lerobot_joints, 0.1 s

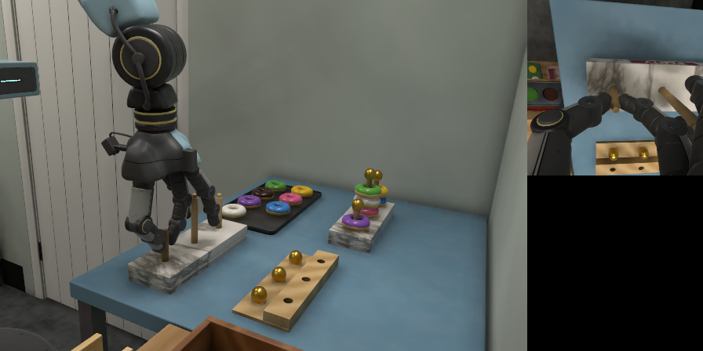R joints 27 47 23 108 -26 30 -68, 686 -79 75, 1 8 -100, 18 98 8, 5, tips 0 -16 175, 30 95 176, 0 13 177, -30 95 176. Torso joints 595. Camera 1001 -639 367, -26 92 -28, 96 28 5
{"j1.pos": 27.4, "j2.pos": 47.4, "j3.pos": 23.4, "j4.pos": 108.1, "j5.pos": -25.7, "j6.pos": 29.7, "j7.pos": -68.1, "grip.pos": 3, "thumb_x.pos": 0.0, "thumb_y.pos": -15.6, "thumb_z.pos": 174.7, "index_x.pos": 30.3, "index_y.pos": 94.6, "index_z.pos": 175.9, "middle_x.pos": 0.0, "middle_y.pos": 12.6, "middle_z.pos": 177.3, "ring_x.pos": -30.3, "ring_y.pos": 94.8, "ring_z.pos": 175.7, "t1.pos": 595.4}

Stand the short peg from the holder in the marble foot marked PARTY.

{"j1.pos": 27.0, "j2.pos": 48.3, "j3.pos": 22.9, "j4.pos": 107.8, "j5.pos": -26.1, "j6.pos": 28.9, "j7.pos": -67.9, "grip.pos": 0, "thumb_x.pos": 0.0, "thumb_y.pos": 7.6, "thumb_z.pos": 163.0, "index_x.pos": 30.3, "index_y.pos": 94.9, "index_z.pos": 175.5, "middle_x.pos": 0.0, "middle_y.pos": -24.6, "middle_z.pos": 155.4, "ring_x.pos": -30.3, "ring_y.pos": 94.9, "ring_z.pos": 175.6, "t1.pos": 595.0}
